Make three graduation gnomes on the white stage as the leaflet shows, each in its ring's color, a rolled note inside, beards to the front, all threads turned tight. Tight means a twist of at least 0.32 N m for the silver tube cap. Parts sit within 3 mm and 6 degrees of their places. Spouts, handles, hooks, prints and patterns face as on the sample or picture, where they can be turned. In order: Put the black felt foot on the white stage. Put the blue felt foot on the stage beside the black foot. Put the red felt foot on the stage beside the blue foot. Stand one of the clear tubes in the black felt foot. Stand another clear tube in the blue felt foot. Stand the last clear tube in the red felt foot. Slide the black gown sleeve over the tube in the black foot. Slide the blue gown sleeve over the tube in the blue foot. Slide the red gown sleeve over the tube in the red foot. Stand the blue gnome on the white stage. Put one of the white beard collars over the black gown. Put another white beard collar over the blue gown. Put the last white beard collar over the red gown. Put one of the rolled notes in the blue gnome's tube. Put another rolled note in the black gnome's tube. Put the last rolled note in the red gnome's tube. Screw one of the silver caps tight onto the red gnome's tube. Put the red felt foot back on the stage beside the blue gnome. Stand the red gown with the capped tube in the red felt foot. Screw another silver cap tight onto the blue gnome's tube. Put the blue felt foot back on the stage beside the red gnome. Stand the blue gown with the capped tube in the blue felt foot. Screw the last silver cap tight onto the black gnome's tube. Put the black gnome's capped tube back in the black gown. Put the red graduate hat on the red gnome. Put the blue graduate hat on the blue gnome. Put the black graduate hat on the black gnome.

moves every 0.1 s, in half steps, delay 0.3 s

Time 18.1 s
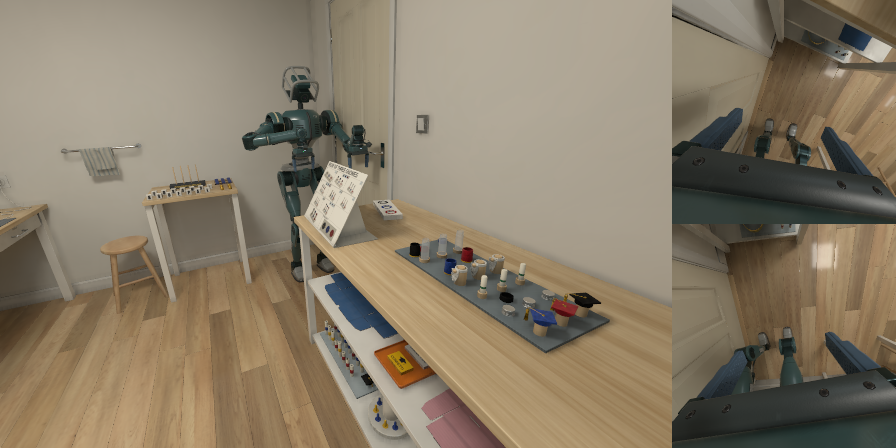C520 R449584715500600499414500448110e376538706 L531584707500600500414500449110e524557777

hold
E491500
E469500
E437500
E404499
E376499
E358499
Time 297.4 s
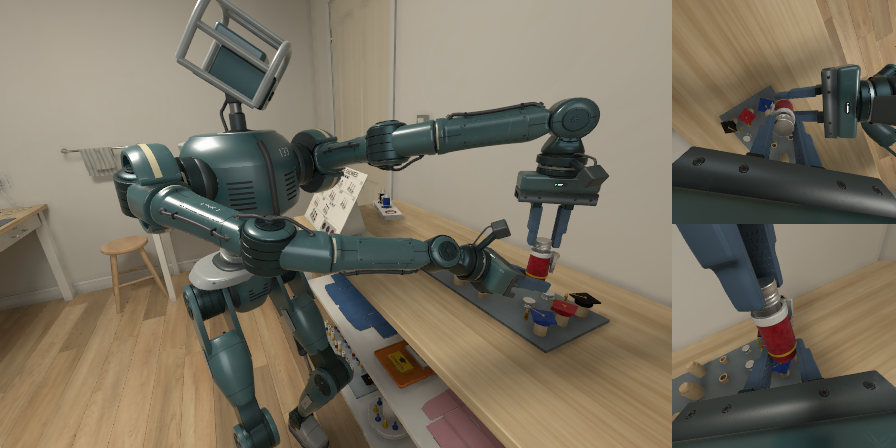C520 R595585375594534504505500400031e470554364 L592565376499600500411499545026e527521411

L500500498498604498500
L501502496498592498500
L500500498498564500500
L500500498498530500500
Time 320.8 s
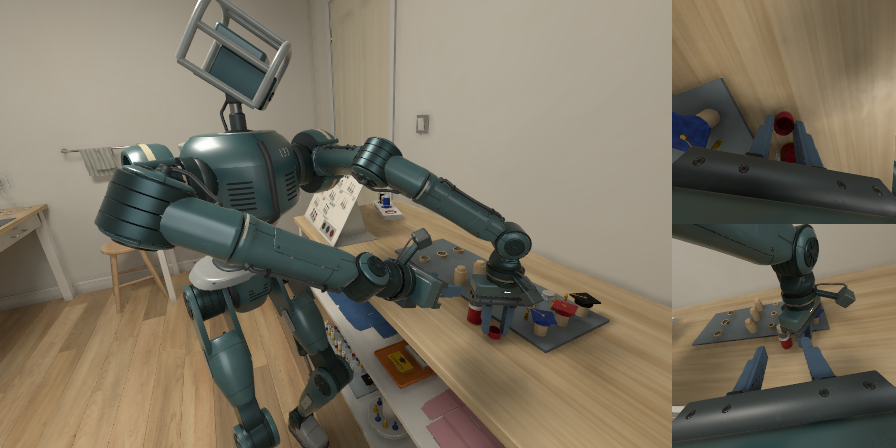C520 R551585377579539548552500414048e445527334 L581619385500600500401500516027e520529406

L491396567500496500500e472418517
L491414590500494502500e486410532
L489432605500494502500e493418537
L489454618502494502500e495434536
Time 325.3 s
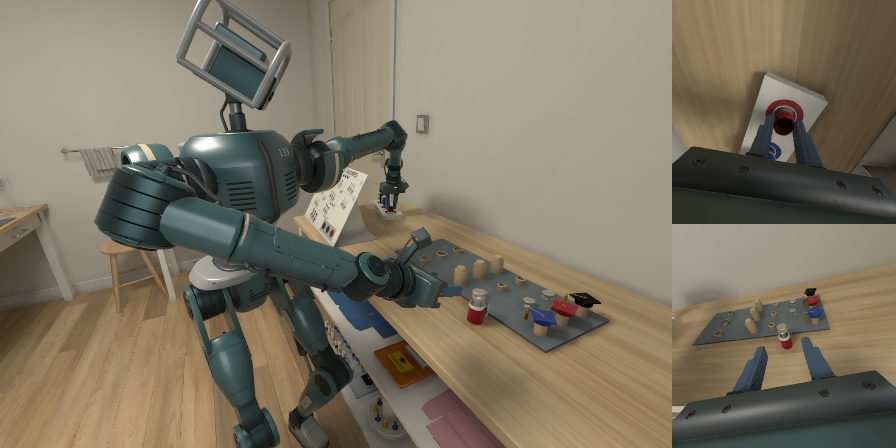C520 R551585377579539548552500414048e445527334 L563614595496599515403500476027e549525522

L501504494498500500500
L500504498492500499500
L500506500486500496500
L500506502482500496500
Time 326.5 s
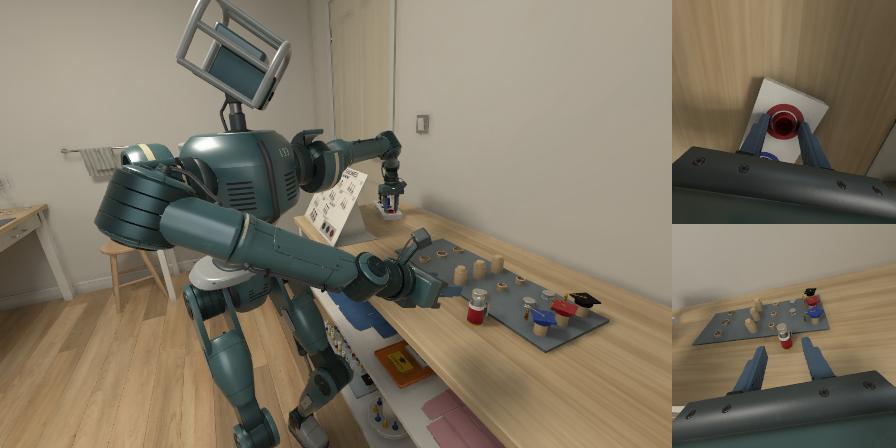C520 R551585377579539548552500414048e445527334 L563616595500600500403500476045e545533528

L501478496
L502456486
L506448454502506500500
L506454418500512500500
L510468390500518500500
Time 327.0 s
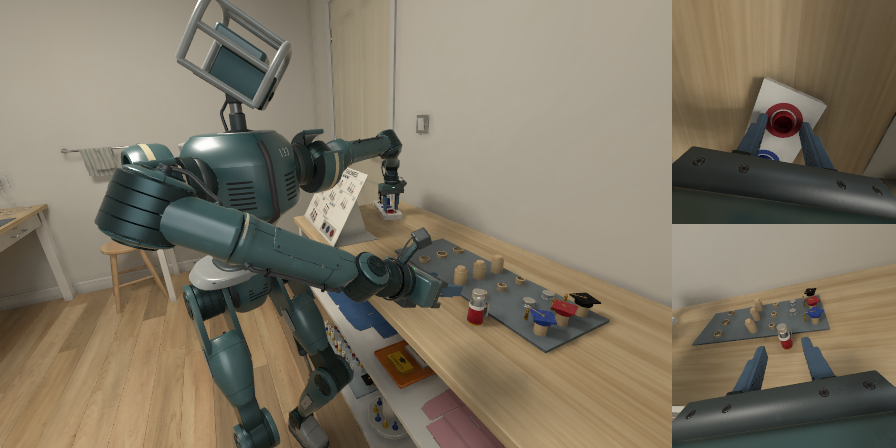C520 R551585377579539548552500414048e445527334 L563614594500600500403500476045e545532527

L510480378500522502500
L510488372500526502500
L510490372498528502500
L511492370498528500500
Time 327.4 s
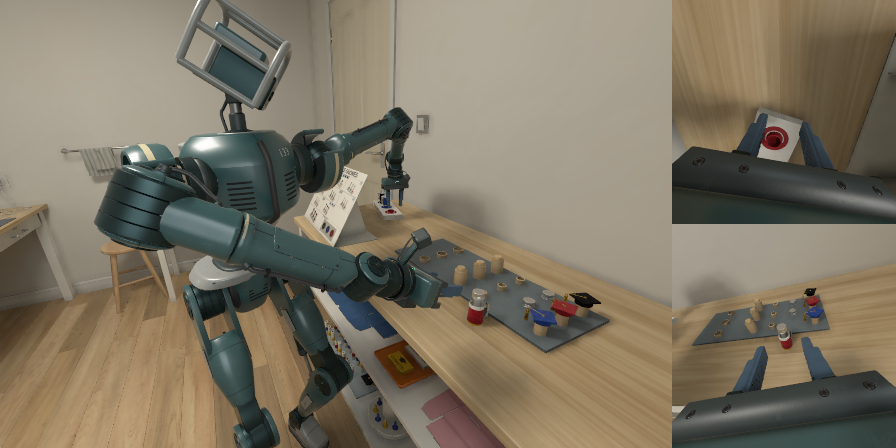C520 R551585377579539548552500414048e445527334 L564605576501600501401501485045e551515515

L508494372498530500500e484436433
L508492372500532502500e475436444
L510492372500534502500e473444446
L512492373498534500500e475454440
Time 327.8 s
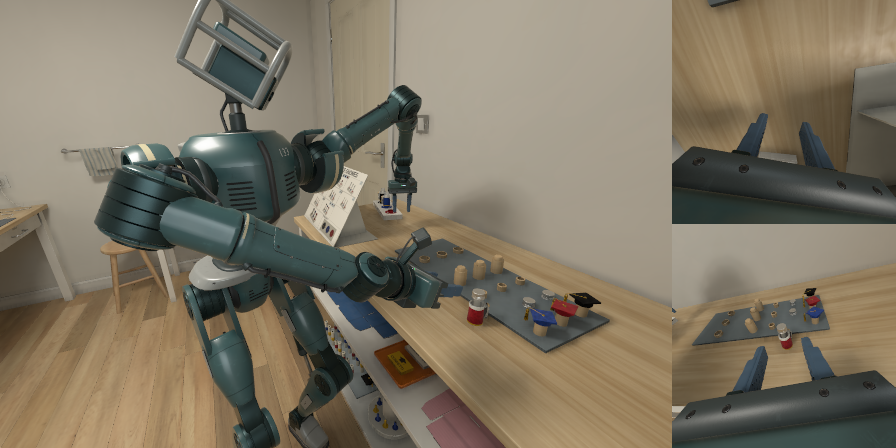C520 R551585377579539548552500414048e445527334 L566603548501600501400500506045e552500497

L510492374498534500500e478464437
L510492374498536500500e480470433
L510492374498536500500e479476429
L510492374500536500500e477482427
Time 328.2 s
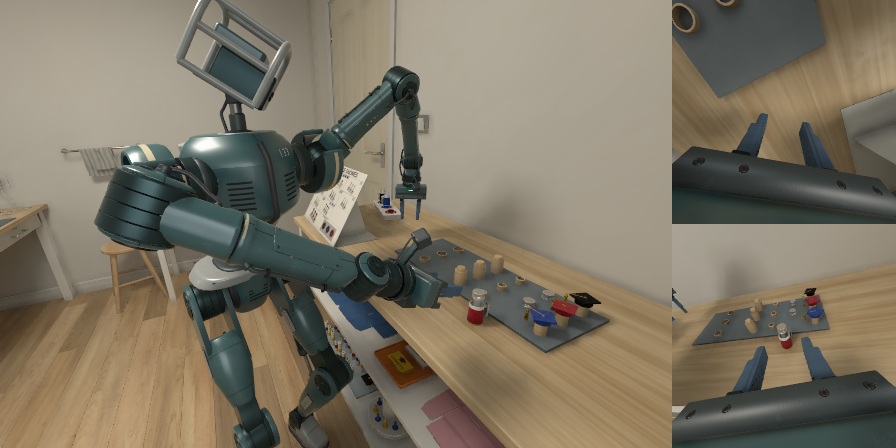C520 R551585377579539548552500414048e445527334 L568602521500600501405500530045e547488484

L510492372500536502500
L510492372498536502500
L510492374498534500500
L510492374498534500500
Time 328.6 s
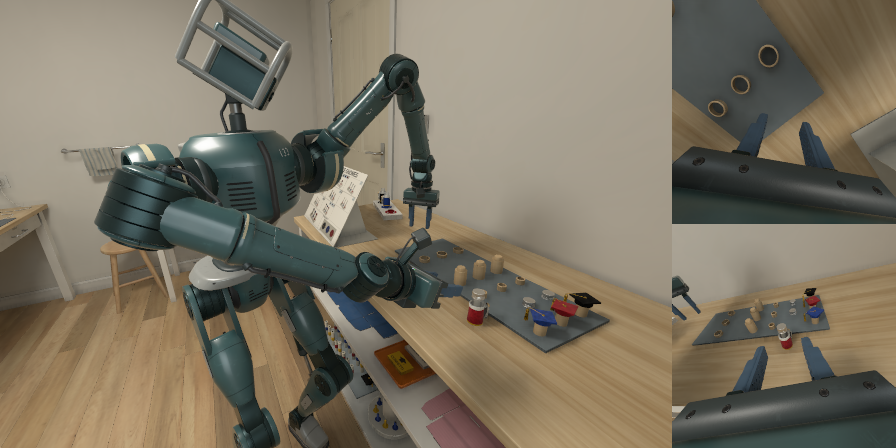C520 R551585377579539548552500414048e445527334 L570600494500600501416500555045e542482469

L510492372498534500500
L512492373498534500500
L512492375498532500500
L512492375498532500500
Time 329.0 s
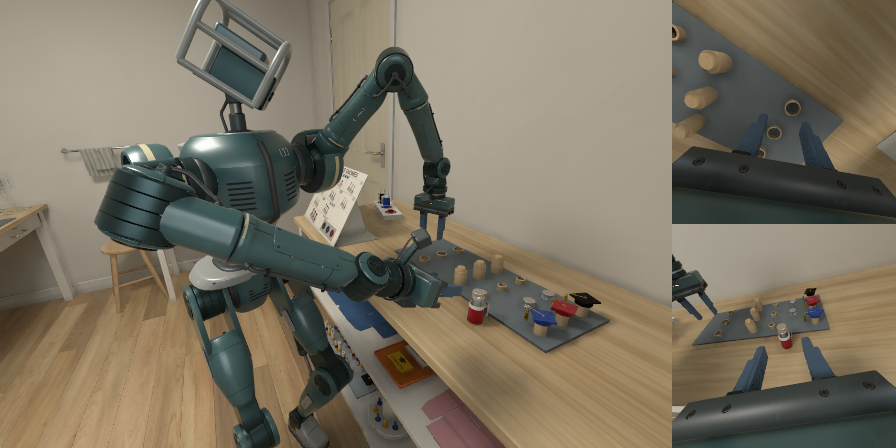C520 R551585377579539548552500414048e445527334 L572599467500600501433499575045e536481451

L510492374500530500500e454532418
L510492374500528500500e449544411
L510492374498526500500e453546423
L512492376498522500500e465542443
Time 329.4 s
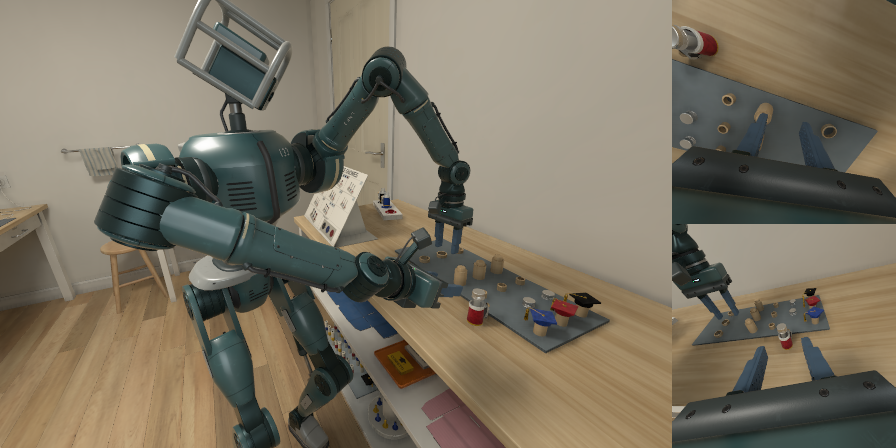C520 R551585377579539548552500414048e445527334 L575597440500600501453499588045e528484435

L511496382498518500500e478542455
L509504400498512500500
L508512424
L506520456
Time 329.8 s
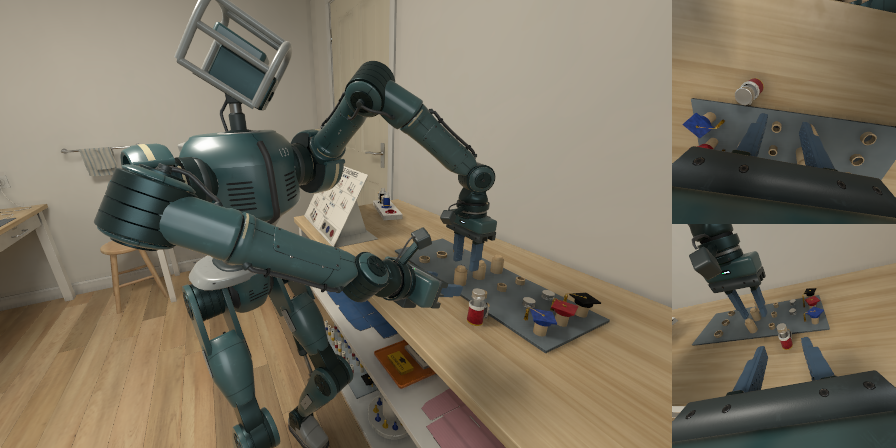C520 R551585377579539548552500414048e445527334 L576595413500600501470499595045e518494419

L502526482500500500500
L501518496
hold
L502500502
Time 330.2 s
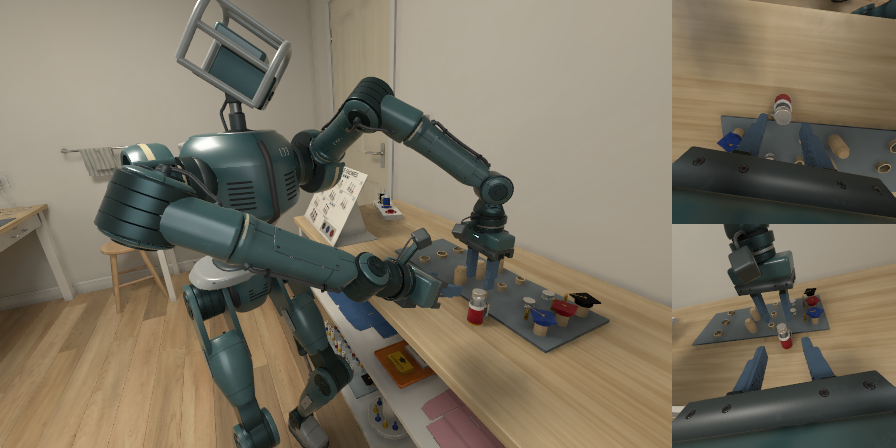C520 R551585377579539548552500414048e445527334 L577599399500600501474499596045e517501413

hold
hold
hold
L502510502500514500500
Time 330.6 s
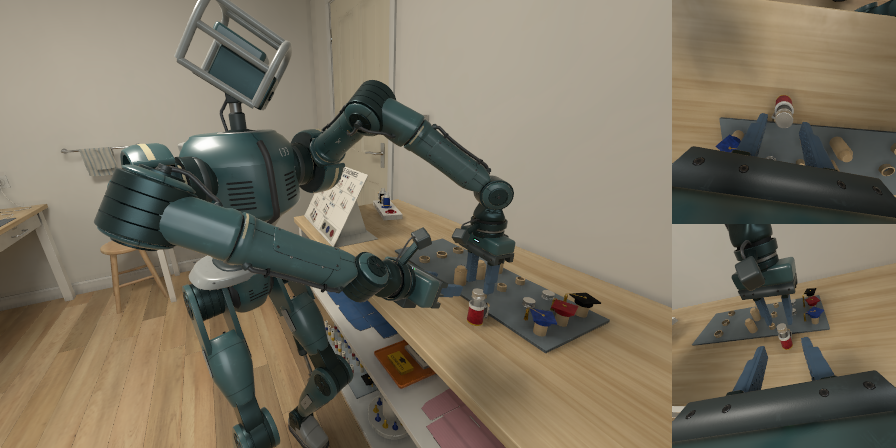C520 R551585377579539548552500414048e445527334 L577600399500600500474499597045e518503413

L503522504500526500500e508512499
L503538504500524500500e509524493
L502552502e511534489
L500568500500504500500e515542490
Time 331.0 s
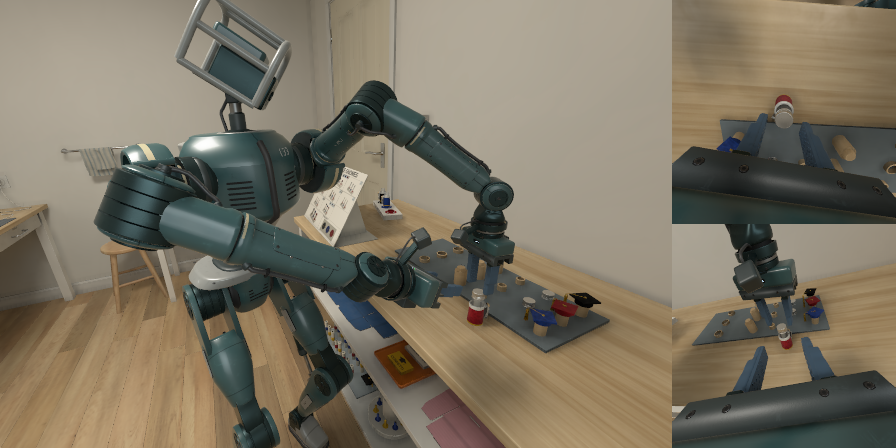C520 R551585377579539548552500414048e445527334 L578602399500600500480500598045e518503413

L500576500e517550490
L500566500e513546492
L500550500
L500526500
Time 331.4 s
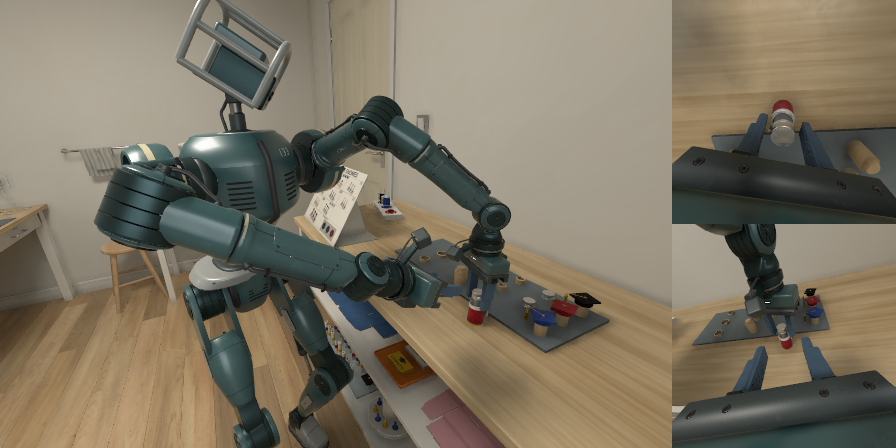C520 R551585377579539548552500414048e445527334 L578614399499600501489499599045e521510411

hold
L500500500
L500500500500500500484
hold
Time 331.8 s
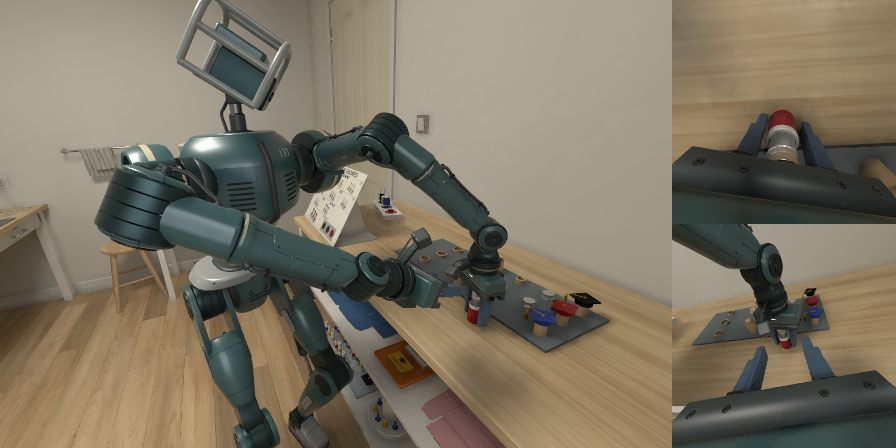C520 R551585377579539548552500414048e445527334 L578623399499600500489499599045e524518410

hold
hold
hold
L500500500500500500494
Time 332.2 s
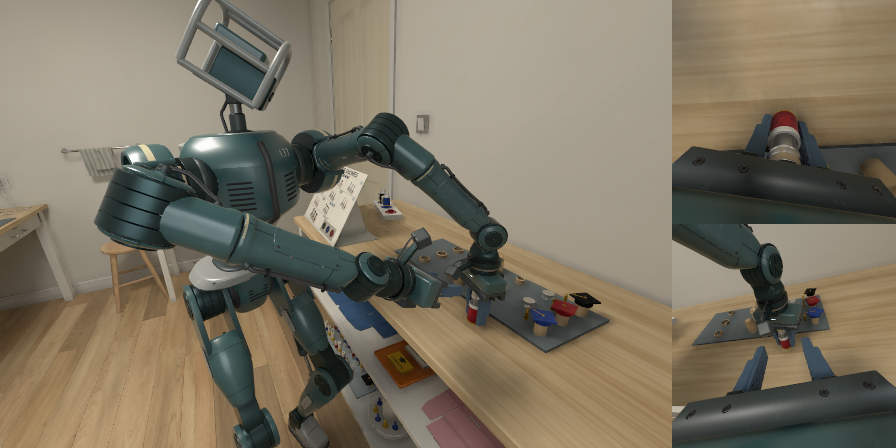C520 R551585377579539548552500414048e445527334 L578623399499600500489500599034e524518410

hold
hold
hold
hold
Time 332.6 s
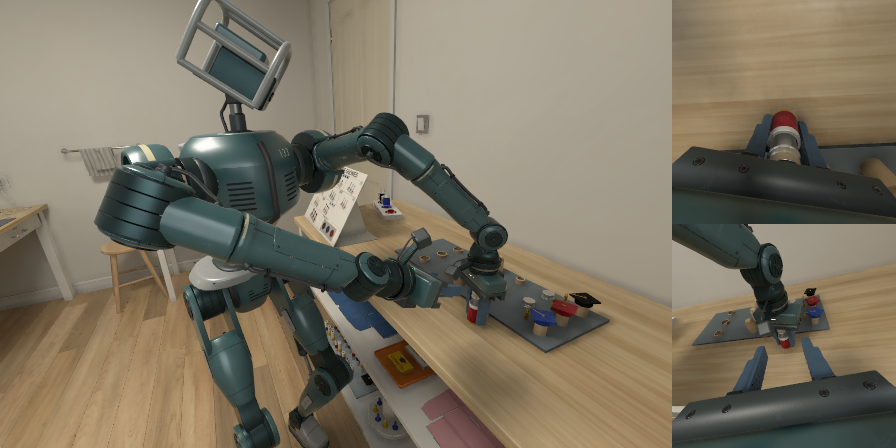C520 R551585377579539548552500414048e445527334 L578623399499600500489500599033e524518410

hold
hold
hold
hold
hold
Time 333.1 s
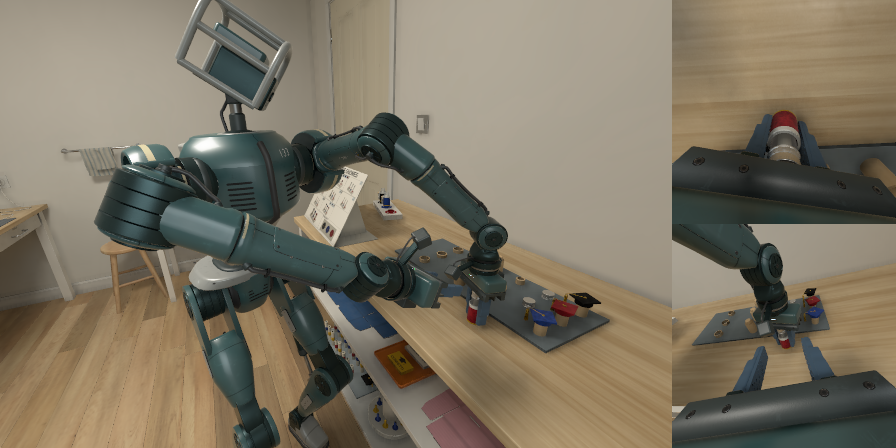C520 R551585377579539548552500414048e445527334 L578623399499600500489500599033e524518410

hold
L500494500
L500490500
L500484500
L500482500
L500480500
L500478502
L499462504
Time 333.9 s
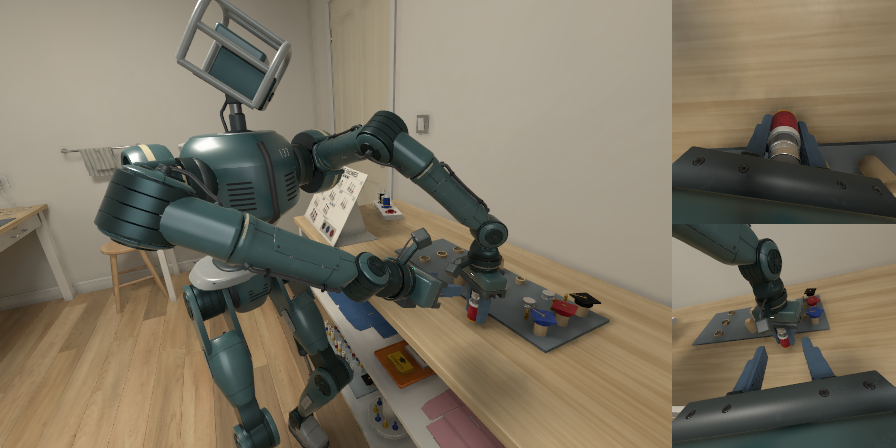C520 R551585377579539548552500414048e445527334 L578621399500600500489500599033e523517410

L498444514500496500500
L497430540500482500500
L493426572500470500500
L492436598500460500500e489436527
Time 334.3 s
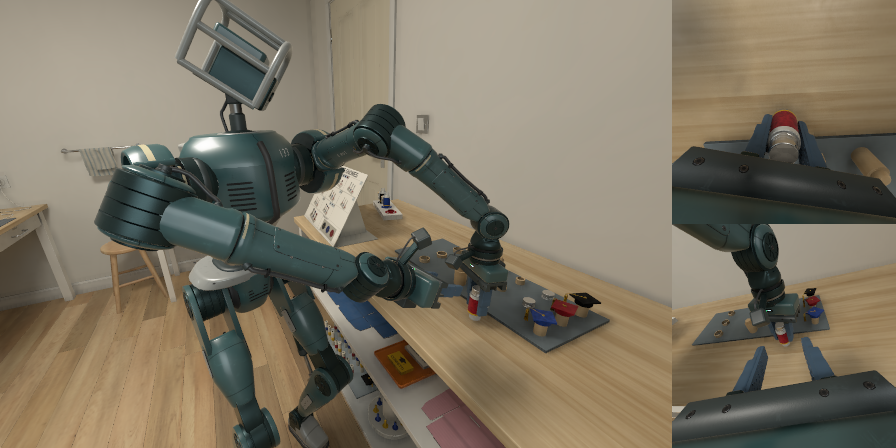C520 R551585377579539548552500414048e445527334 L578615400500600500489500599033e521513410

L490452614500452500500e500444532
L490470624500446502500e510458532
L490480626502442502500e518468531
L490488626502440500500
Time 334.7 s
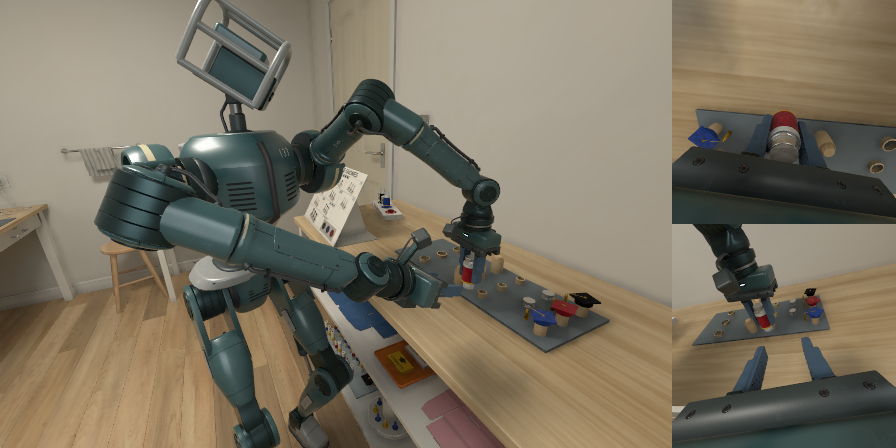C520 R551585377579539548552500415048e445527334 L577600414500600500469500595033e517501414

L488492627502436500500
L490496628502434500500
L490500628502432500500
L490502628502430500500
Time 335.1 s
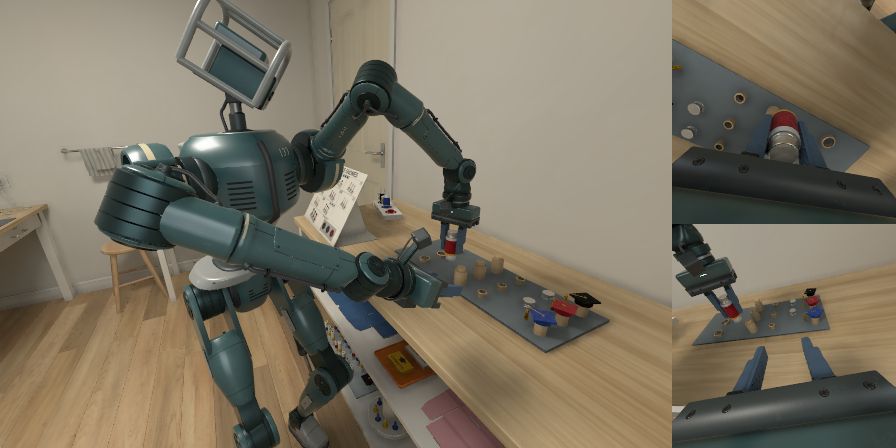C520 R551585377579539548552500415048e445527334 L575595440500600500433500574033e521493421

L488500627502428500500e555500555
L488500627502428500500
L490500628502426500500
L490500628502426500500
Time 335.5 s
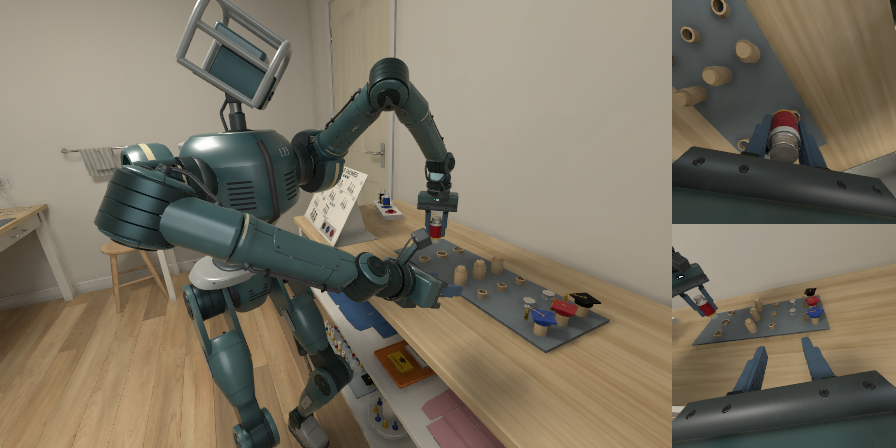C520 R551585377579539548552500414048e445527334 L573595468500600500405500532033e531491430

L490500628502426500500
L490500628500426500500
L490500628500426500500
L490500628502428498500e541528590
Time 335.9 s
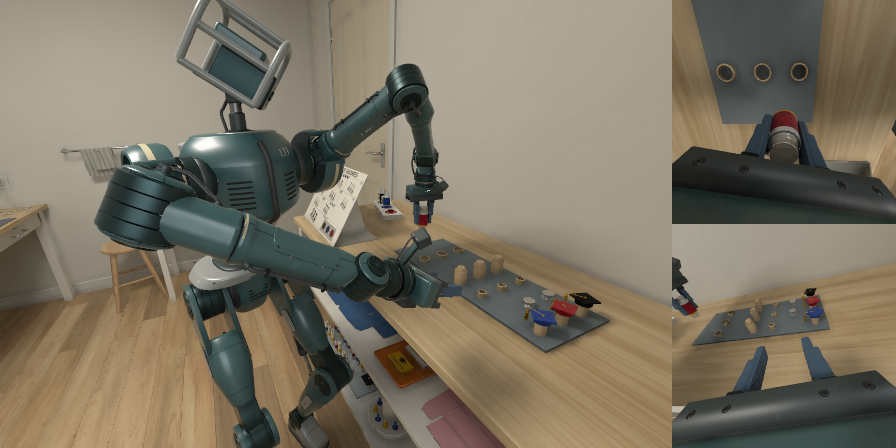C520 R551585377579539548552500414048e445527334 L570595495500600500403500478033e543493443

L490500628502430496500
L488500625501432494500
L488500627501432494500
L488500627501436492500
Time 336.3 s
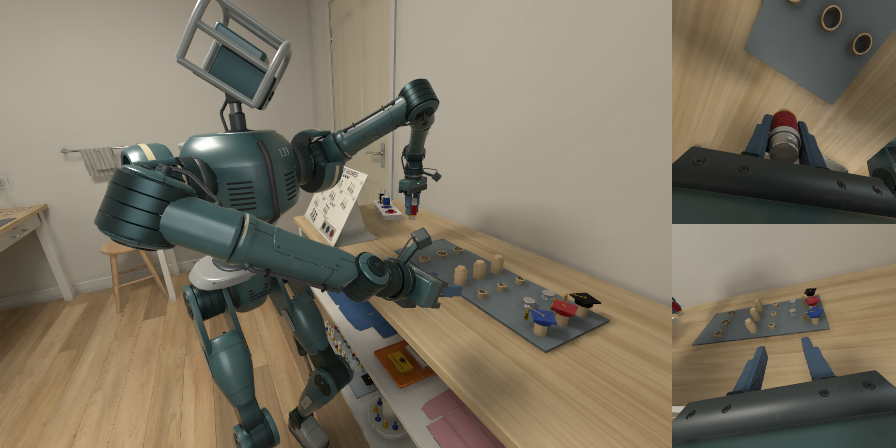C520 R551585377579539548552500414048e445527334 L568595523500600500429500430033e554500461

L488500627501438490500
L488502625500442488500
L488502625500446486500
L486506625500450486500
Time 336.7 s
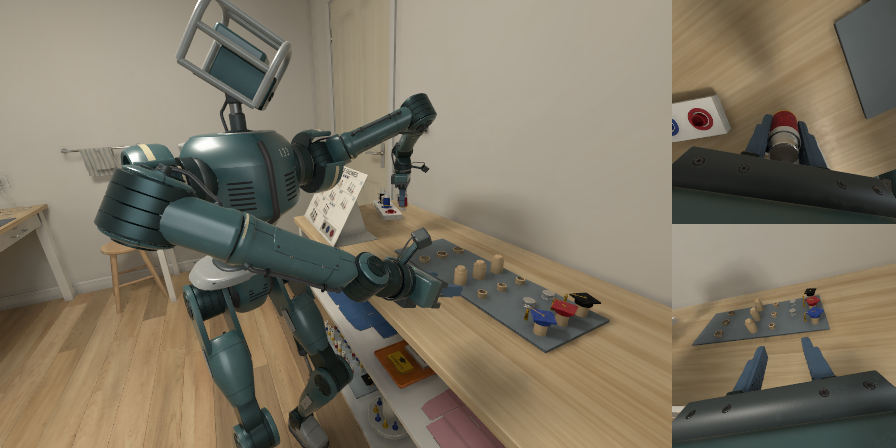C520 R551585377579539548552500414048e445527334 L566595550504600501471502404033e559508482

L486512621500456488500
L491526602499472490500
L494538580501486490500
L498542546
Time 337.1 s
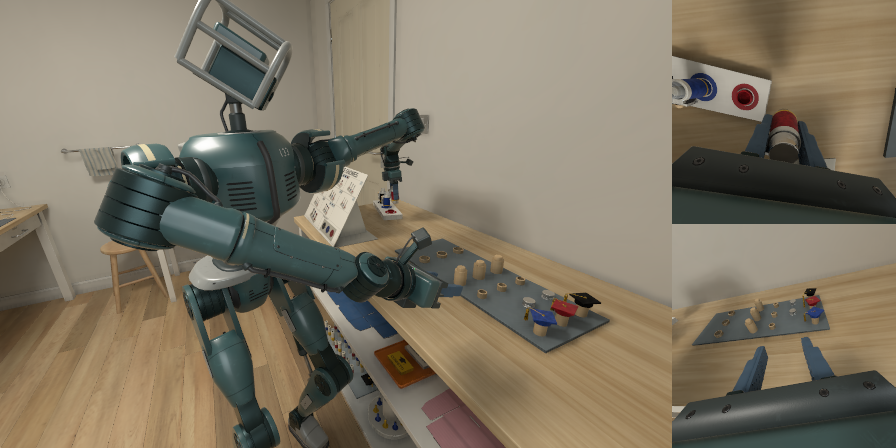C520 R551585377579539548552500415048e445527334 L563595577512599503512502401033e557517505

L500538516503500494500
R500500500 L504522501
hold
hold
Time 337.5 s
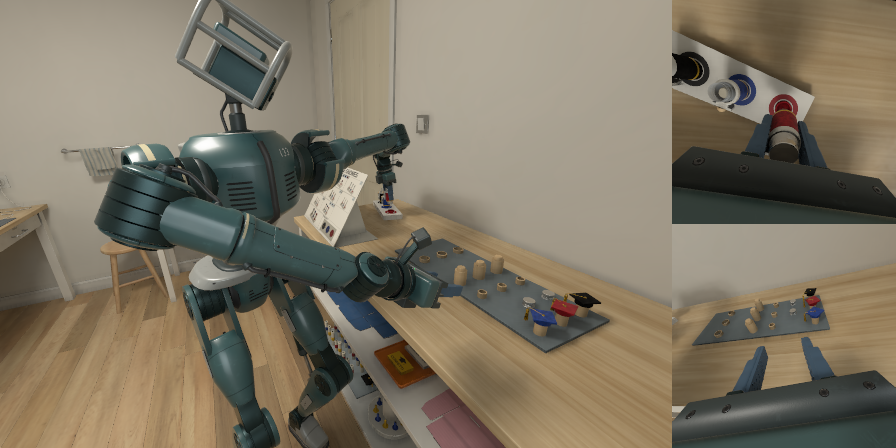C520 R551585377579539548552500415048e445527334 L561602594517598504526500403033e551528520

hold
hold
L502508498
L502516496
L502518496
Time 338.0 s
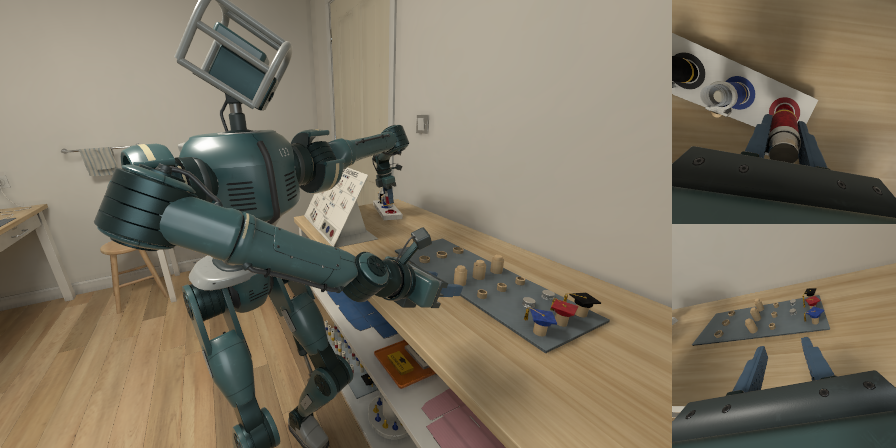C520 R551585377579539548552500414048e445527334 L562605594519598505526500403033e550528521

L502512498
L500510500
L500508500
L496504499
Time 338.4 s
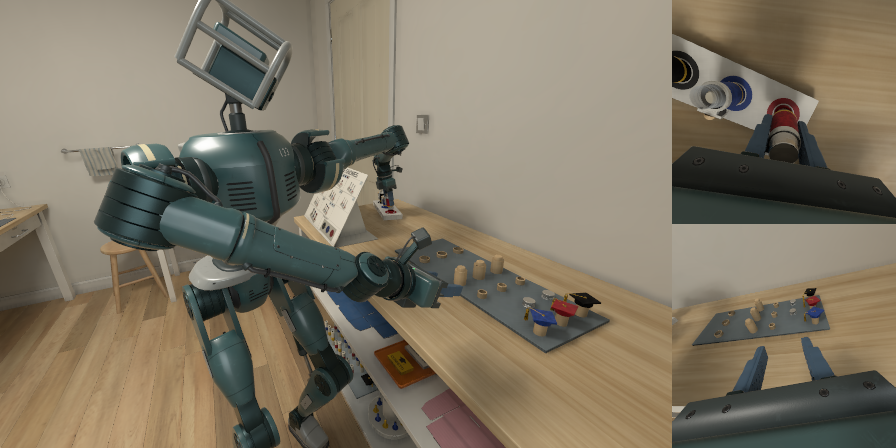C520 R551585377579539548552500414048e445527334 L562608594519598505525500403033e550528521

L494502497500500502500
L496502499497498508500
L502504500496498518500
L504506501493500523500
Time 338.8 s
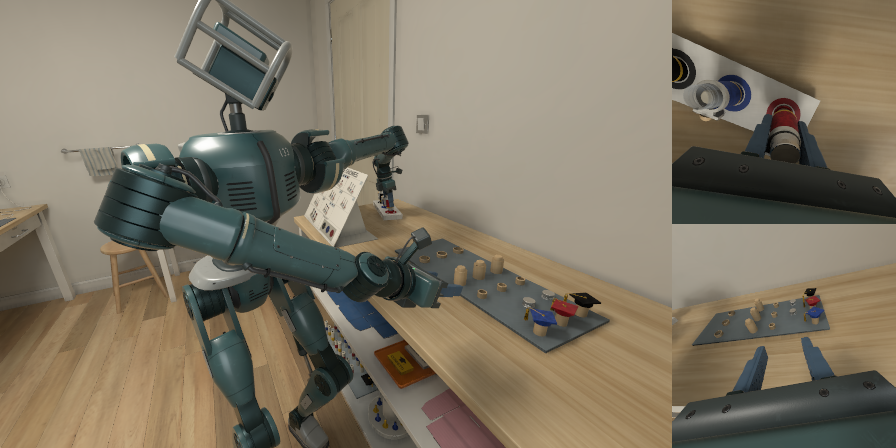C520 R551585377579539548552500414048e445527334 L561609594519598505526500403033e550529521

L506508501493502523500
L504506502496500516500
L504506502499500508500
L502502500499500504500
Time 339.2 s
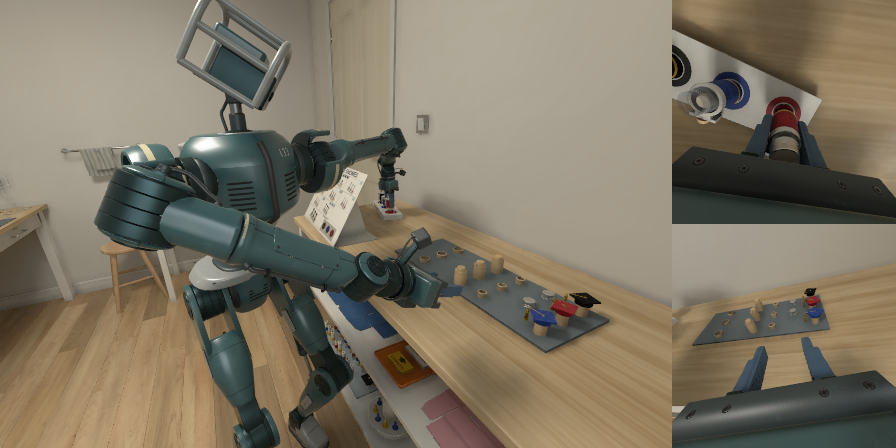C520 R551585377579539548552500414048e445527334 L562610594506600502526500403033e549531522

hold
hold
hold
hold
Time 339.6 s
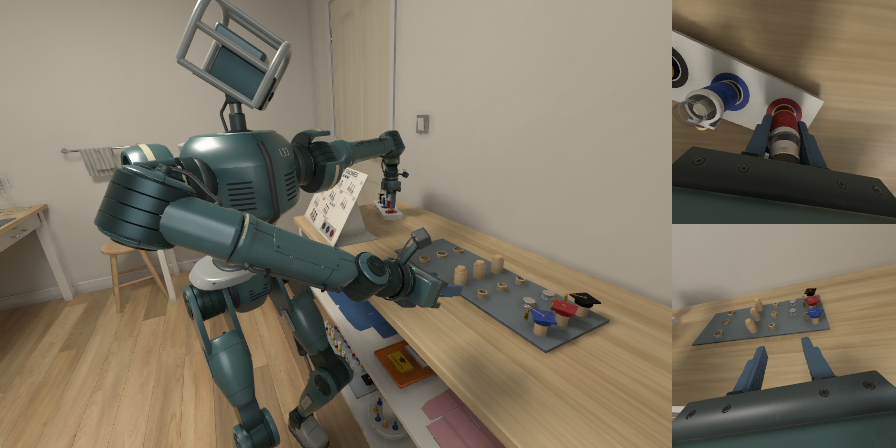C520 R551585377579539548552500414048e445527334 L563611594500600501526501403033e548533524

hold
hold
hold
hold
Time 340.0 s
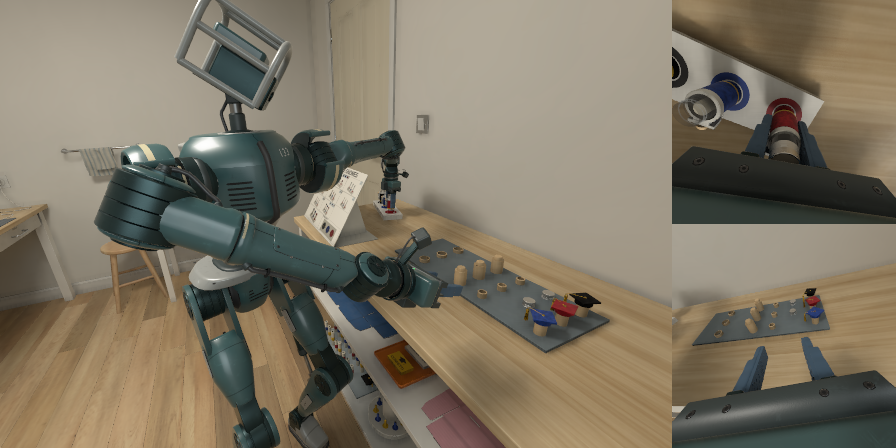C520 R551585377579539548552500414048e445527334 L563611594500600500526501403033e548533524

hold
hold
hold
hold
L502504500
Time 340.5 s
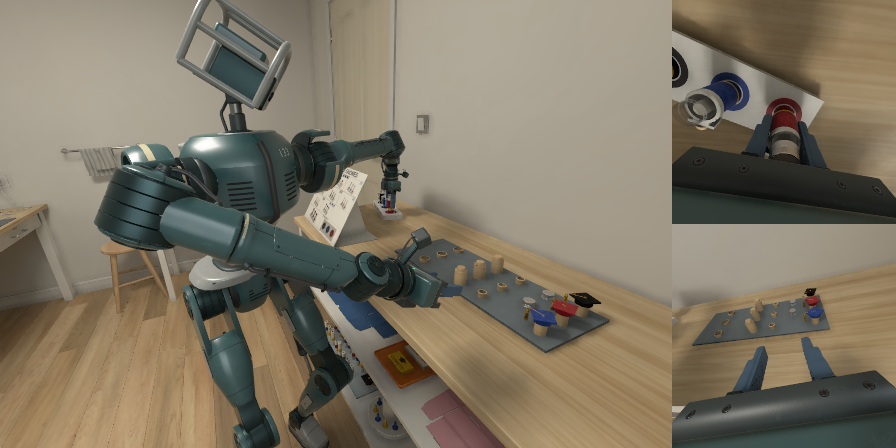C520 R551585377579539548552500414048e445527334 L563611594500600500526500403033e548533524

L502506502
L502506500
hold
L500500498
L496498499
hold
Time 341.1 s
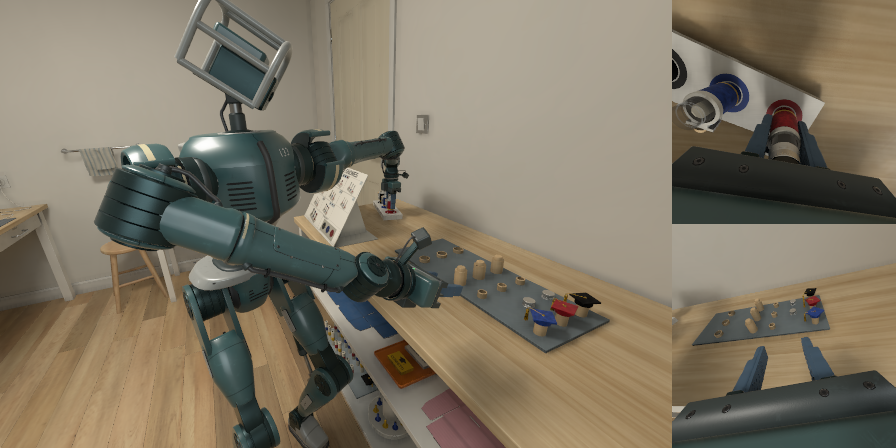C520 R551585377579539548552500414048e445527334 L563612594500600500526500403033e547533525

L498500502
hold
L500500502
L502500502
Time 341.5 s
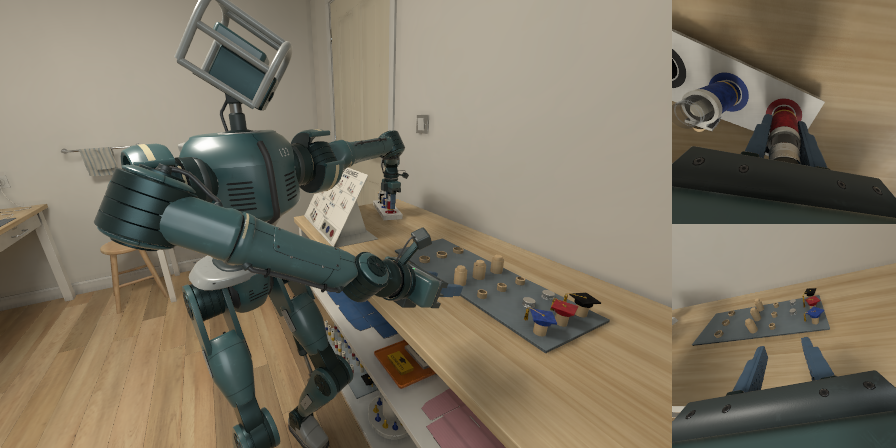C520 R551585377579539548552500414048e445527334 L562612594500600500526500403033e548533525

hold
hold
L500500498
hold
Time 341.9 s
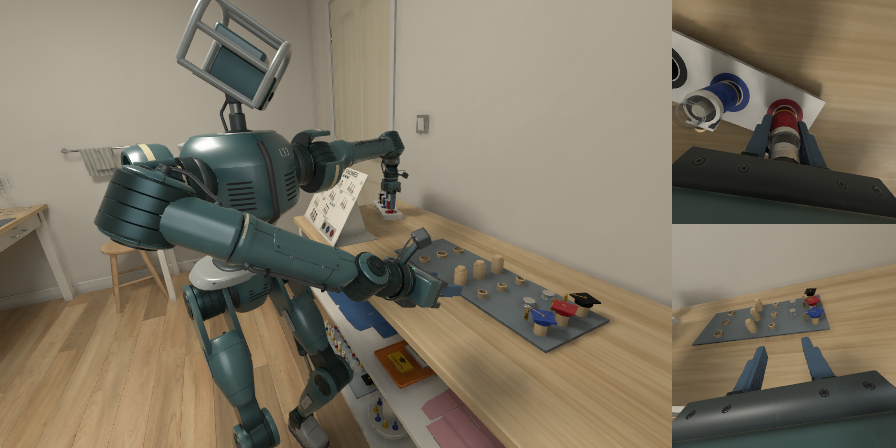C520 R551585377579539548552500414048e445527334 L563612594500600500526501403033e547533525

hold
hold
L500502498500496500500
L500504498500492500500
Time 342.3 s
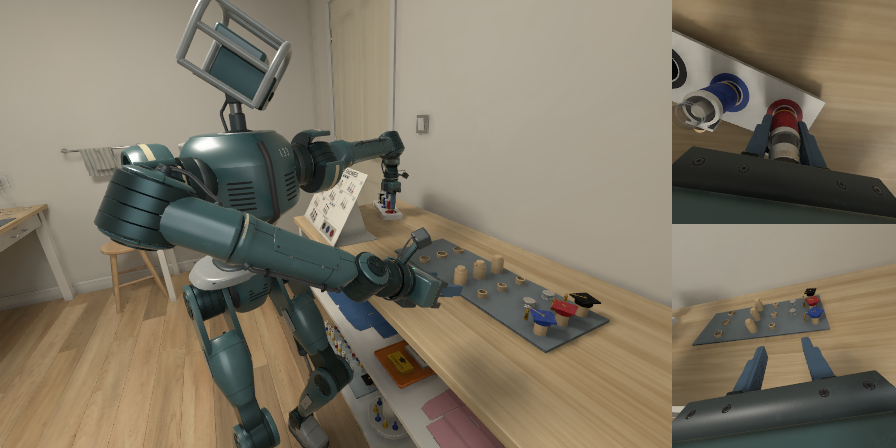C520 R551585377579539548552500414048e445527334 L563612594500600500526501403033e547533525

L500506498500492500500
L500506500
L500508500
L502506500500500500511
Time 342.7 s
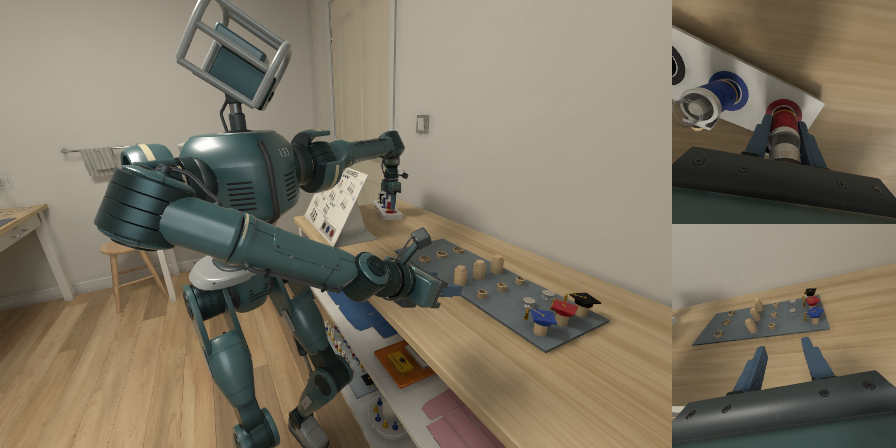C520 R551585377579539548552500414048e445527334 L563613594500600500529500404033e548533525

hold
hold
hold
hold
